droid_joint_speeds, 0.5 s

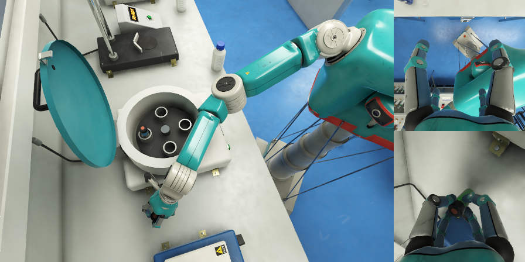R joints 55 47 -41 48 -128 58 72, 679 -488 77, 51 -15 -85, -36 85 -37, 24, tips 0 -17 123, 17 0 122, 0 20 123, -21 0 123. L joints 131 26 -62 74 -51 111 -1, 290 -30 521, 0 0 -100, 0 -100 0, 126, tips 0 73 123, 73 0 123, 0 -73 123, -73 0 123. Torso joints 532. Camera 666 -378 791, -40 -18 -90, -49 87 4

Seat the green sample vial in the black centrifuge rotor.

[0.10, 0.31, 0.10, 0.37, 0.26, 0.34, -0.23, 0.93, 0.000, 0.004, -0.002, -0.006, 0.000, -0.004, 0.000, -0.004, -0.004, 0.005, 0.000, -0.004, 0.00, 0.00, 0.00, 0.00, 0.00, 0.00, 0.00, 0.00, 0.000, 0.000, 0.000, 0.000, 0.000, 0.000, 0.000, 0.000, 0.000, 0.000, 0.000, 0.000, 0.000]
